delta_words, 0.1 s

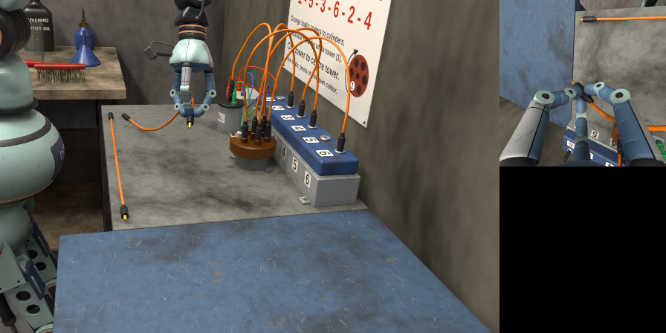R -99 351 1014, 4 91 -42, 17 40 90, 9, tips 0 -10 145, 13 4 146, -13 5 146. Base. Camera 552, 4 42 91, 100 -8 0

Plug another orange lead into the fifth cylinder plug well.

R right 41 up 7 away 8 tipaway 8 cw 4 tipright 2 close 9t500505497i487496493m511496494
